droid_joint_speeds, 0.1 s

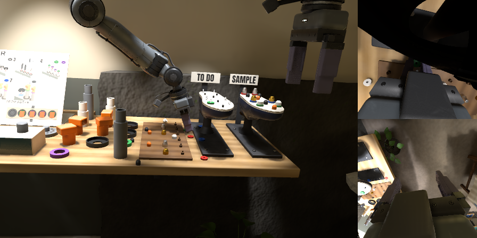R joints 20 -6 -16 82 0 -103 17, 525 -101 285, 0 0 -100, 0 -100 0, 94. L joints -7 10 20 64 -23 -39 1, 379 416 22, 34 -1 -94, 0 -100 1, 22. Torso joints 710. Base. Camera 239 -600 345, 10 96 -27, 99 -8 6

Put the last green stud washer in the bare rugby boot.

[0.00, 0.00, 0.00, 0.00, 0.00, 0.00, 0.00, 0.00, -0.18, -0.06, 0.06, 0.45, -0.12, -0.24, 0.13, 0.82, 0.000, 0.000, 0.000, 0.00]
